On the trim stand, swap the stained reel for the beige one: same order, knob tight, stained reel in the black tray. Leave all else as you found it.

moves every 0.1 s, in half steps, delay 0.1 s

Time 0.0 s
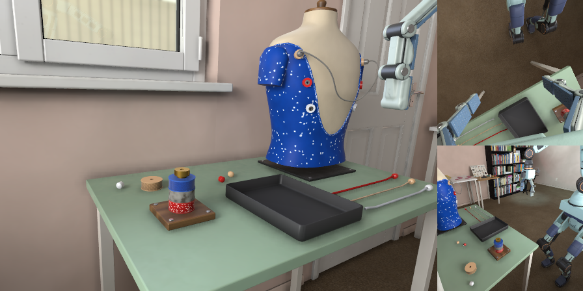C513 R567509332500600500403500474138e540398260

hold
B500499502
B502496506
B503492511
B505489517
B507485524
B508482529
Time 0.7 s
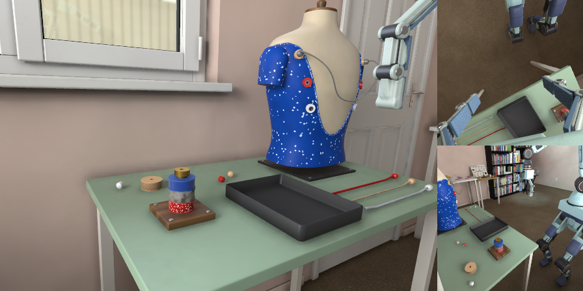C513 R566509336500600500404500470138e542398264

B510478534
B511475539
B513472543
B514470547
B515468551
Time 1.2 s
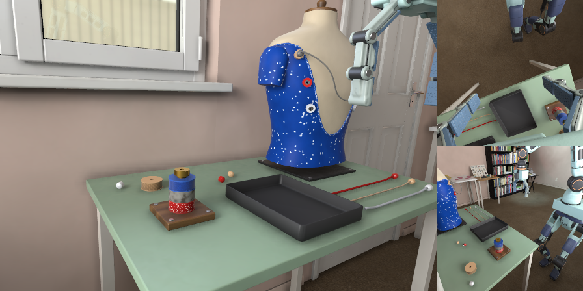C513 R562509350501600500410500457138e549398276

B516467553
B516466555
B517464557
B518463559
B518463558
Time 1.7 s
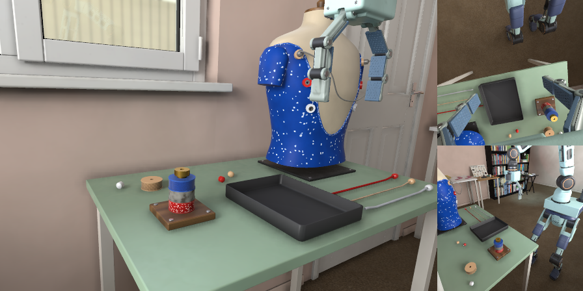C513 R551509369501600500421500439138e554398294

B518463558
B517464558
B517464558
B517465556
B516466553
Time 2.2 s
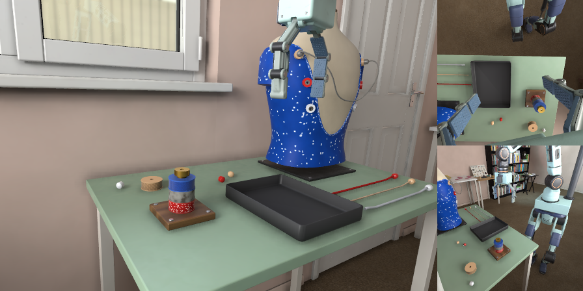C513 R536509386501600500436500423138e556398313

B515468550
B514471547
B512473543
B511476539
B510479534
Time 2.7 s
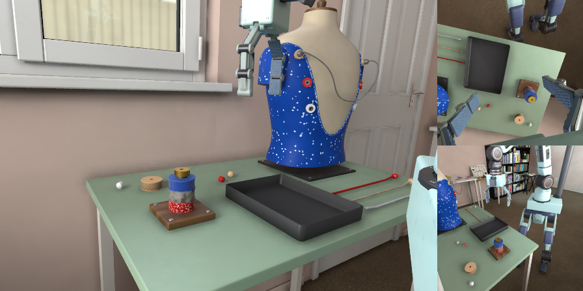C513 R522509397501600500451500413138e554398328

B508482528
B506485523
B505488518
B503492512
hold
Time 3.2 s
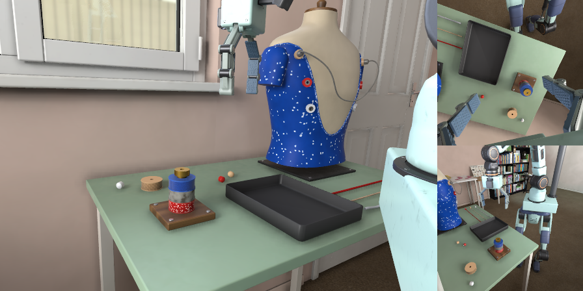C513 R513509401501600500460500408138e553398335

hold
hold
hold
R500500500500508500460
R494504499500548500460
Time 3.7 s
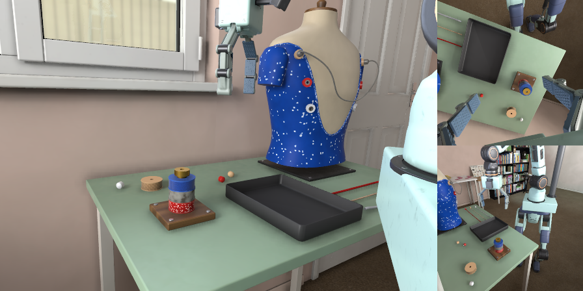C513 R513509401501600500459500409138e553398335

R488510500500592500460
R478518500500612500460
R467526500500616500460
R459534499498614500460
R455538498498614500464
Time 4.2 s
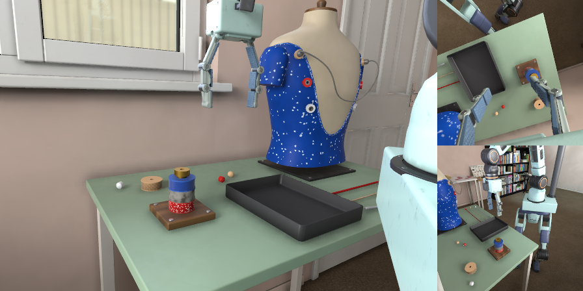C513 R507514401501600500403501475079e547400339

R451542497500616500500
R449546497502614500500
R449548499500614500500
R451550499500616502500
R457548498502616500500e454522514
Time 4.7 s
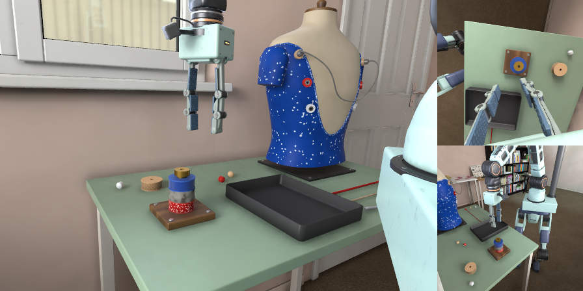C513 R494526401501600499433501574050e534406345

R461546499502616500500
R471544499500614502500
R479540498500614502500
R490534500500616500500
R496528501500610500500
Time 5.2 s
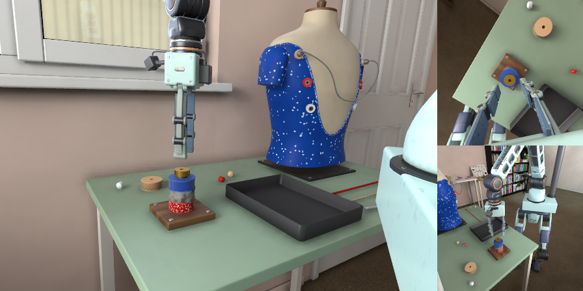C513 R485538400500600499536501593050e521412345

R500518500500592500500e462514478
R502508500500572500500e458514469
R502506498500562498500e441522456
R500504500500552498500e434530449
R496502501502528500500
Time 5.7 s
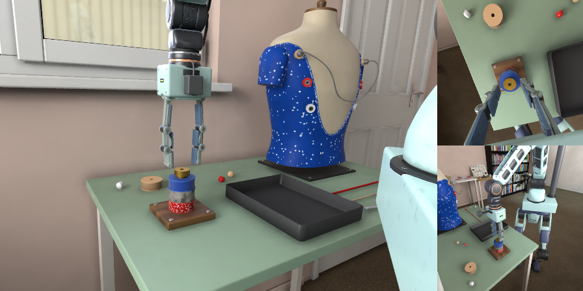C513 R486542400500600499591500542050e508417336

hold
hold
hold
R500512500e483512497
R502524500e473522495
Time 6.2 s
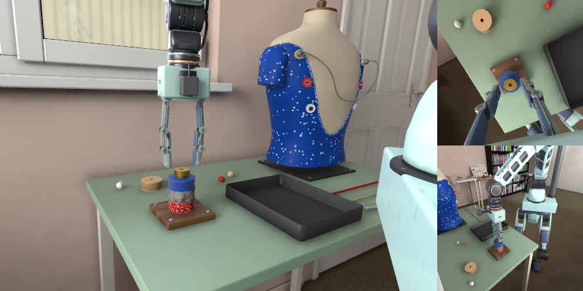C513 R485542401500600500593500536050e505419334

R500526500e475522496
R502520502e482518499
R500512500
R500504500
hold
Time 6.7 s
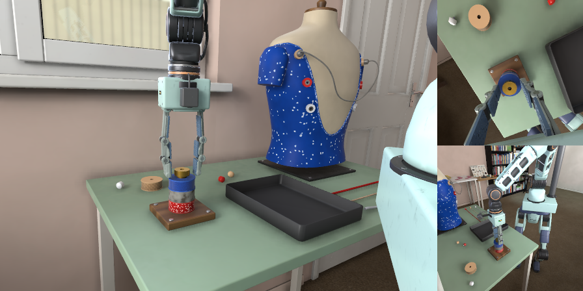C513 R485548401500600500593500536050e501423334

hold
R500500500500500500460
R500500500500500500460
R500500500500500500460
R500500500500500500460
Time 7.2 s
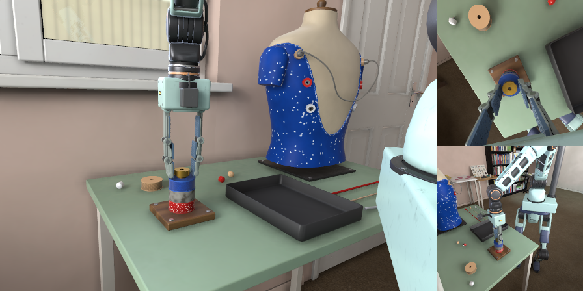C513 R485548401500600500593500536031e501422334

hold
hold
R502500500500492500500
R502500500500454500500
R502500500500412500500
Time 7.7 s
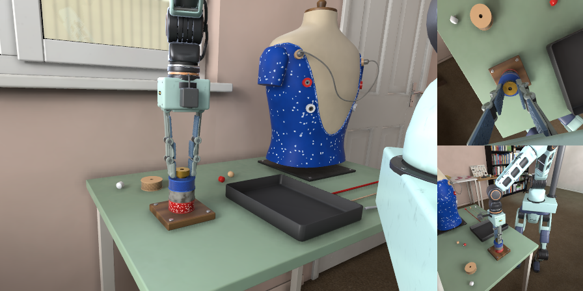C513 R485548401500600500587500549030e502422335

R502500502500394500500
R502500502500390500500
R502500502500390500500
R502500502500390500500
R502500502500390500500
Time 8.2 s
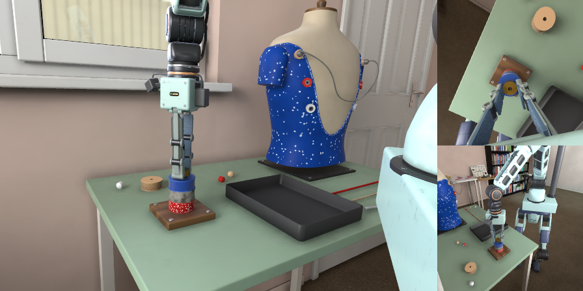C513 R485548400500600500504500600030e510418341

R502500502500390500500
R502500502500390500500
R502500502500388502500
R502500502500388502500
R502500502500388502500
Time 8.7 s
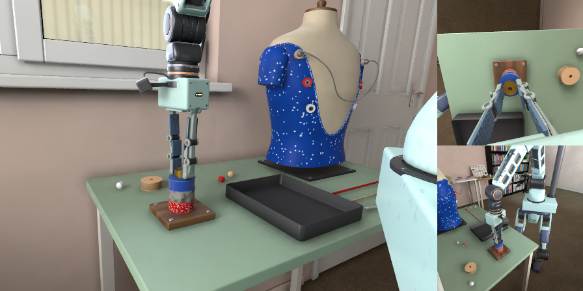C513 R485548400500600499416500554030e517416348

R502500502502390500500
R502498502502392502500
R502498502500390502500
R502498502500388500500
R502498502500390500500
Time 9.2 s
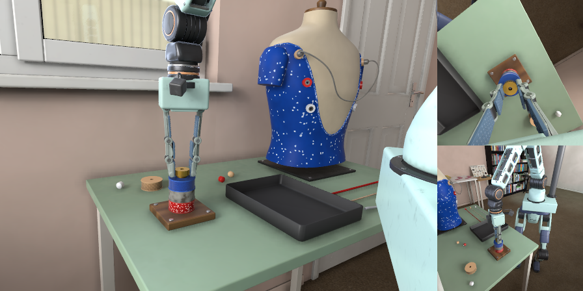C513 R485547400500600500411500455030e524414353

R502498502500392500500
R502498502500390500500
R502498502500388500500
R502498502500388500500
R502498502500390500500e534504529
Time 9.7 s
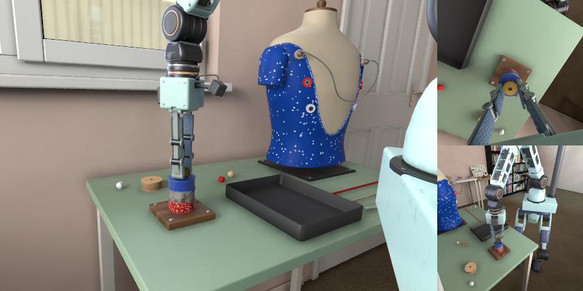C513 R485547401500600500493500400030e531415359

R502498502500392502500
R502498502500392502500
R502498502500390500500
R502498500502390500500
R502498500502392500500
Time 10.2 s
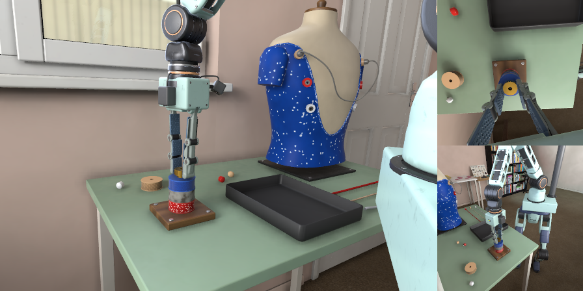C513 R485547401500600500582500443030e539417367

R504498499500390500500
R504498499498390500500
R504498499500390500500
R504498499500390502500
R504498501500396500500
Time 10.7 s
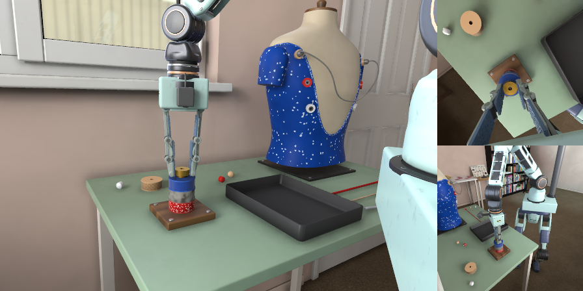C513 R485547401500600500591500542030e546420373

R504498501498436500500
R504498501498478500500
hold
hold
R500500500500500500500
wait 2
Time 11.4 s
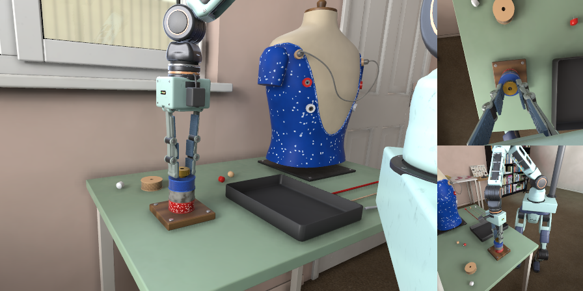C513 R485547401500600500575500566030e549422376

hold
R500500500500500500511
hold
hold
hold
R500500500500504500500
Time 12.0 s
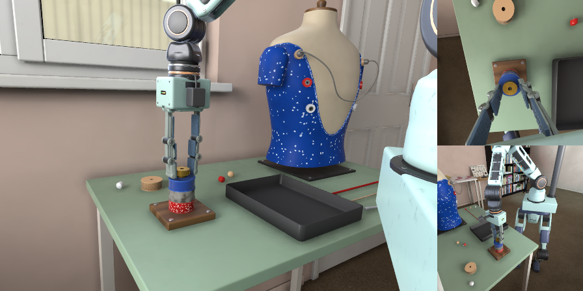C513 R485547401500600500575500566041e549422376

R502500500500538500500
R504498499500582498500
R500498500500606498500
R498500500500610500500
R500500500500610500500
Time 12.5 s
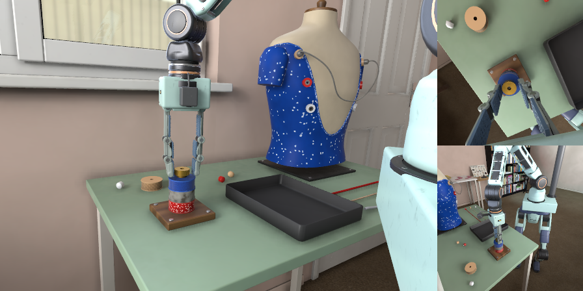C513 R485547401500600500599500510041e543419370

R500500500500610500500
R500500500500610500500
R500500500500612498500
R500498500500610498500
R498500500500608500500
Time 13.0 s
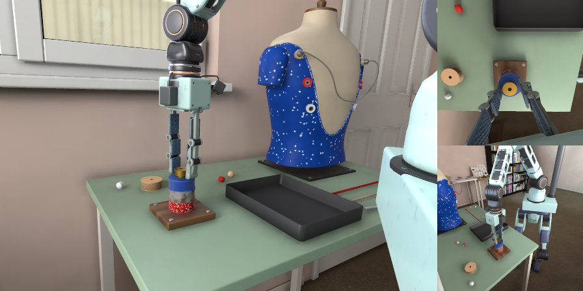C513 R486547401500600500558500418041e535416363

R500500500500608500500
R500500500500610500500
R500500498498610500500
R500500498498608500500
R500500500500610498500
